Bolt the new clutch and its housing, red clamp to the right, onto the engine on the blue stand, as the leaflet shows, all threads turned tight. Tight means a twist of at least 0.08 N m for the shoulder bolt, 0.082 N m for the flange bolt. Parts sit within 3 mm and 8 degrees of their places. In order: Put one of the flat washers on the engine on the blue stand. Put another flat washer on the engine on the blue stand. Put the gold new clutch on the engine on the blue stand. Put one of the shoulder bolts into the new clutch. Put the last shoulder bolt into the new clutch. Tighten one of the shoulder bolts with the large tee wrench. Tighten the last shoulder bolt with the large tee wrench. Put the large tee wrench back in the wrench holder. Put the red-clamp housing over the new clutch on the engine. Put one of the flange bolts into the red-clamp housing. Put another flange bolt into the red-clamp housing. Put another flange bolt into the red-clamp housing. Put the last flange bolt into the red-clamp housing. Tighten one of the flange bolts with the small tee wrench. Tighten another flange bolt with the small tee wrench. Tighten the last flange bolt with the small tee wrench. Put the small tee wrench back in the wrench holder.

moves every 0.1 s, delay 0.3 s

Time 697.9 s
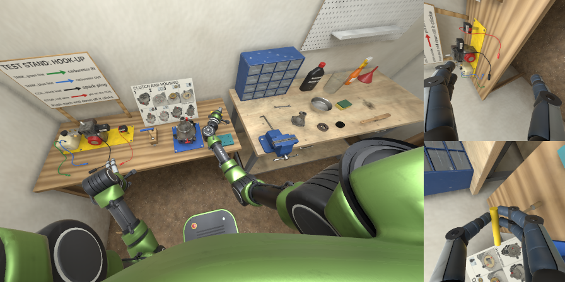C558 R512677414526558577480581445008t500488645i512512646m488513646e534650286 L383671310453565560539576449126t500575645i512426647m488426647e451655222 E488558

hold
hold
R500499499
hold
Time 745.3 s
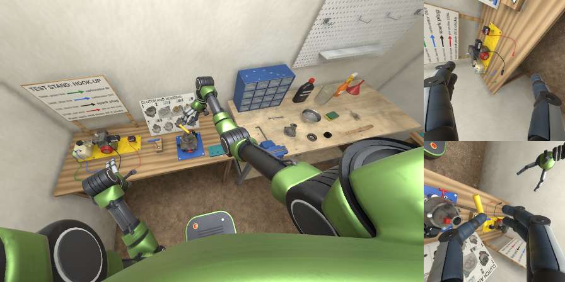C558 R462659383439558447457419461026t500478645i512521646m488521646e522621325 L383671310453565560539576449126t500575645i512426647m488426647e452655221 E488558

hold
hold
R500505499500499500500
R500512499500498500500
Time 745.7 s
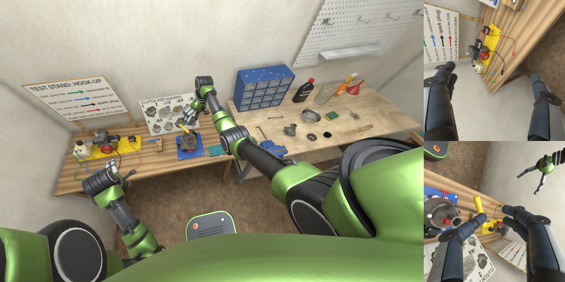C558 R462659383440558445457419460026t500478645i512521646m488521646e521619327 L383671310453565560539576449126t500575645i512426647m488426647e451655222 E488558

R500519499500497500500
R501523500500496499500
R499523499500496499500
R498520498501496499500
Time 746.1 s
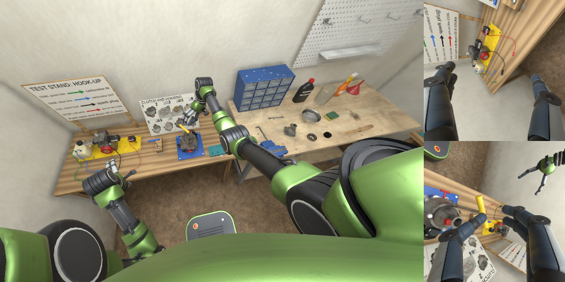C558 R462662383441558444458419460026t500478645i512521646m488521646e521619327 L383671310453565560539576449126t500575645i512426647m488426647e451655222 E488558

R496516494
R495512492t500503500i500497500m500496500
R494508492i500496500
R496505493t500504500m500496500
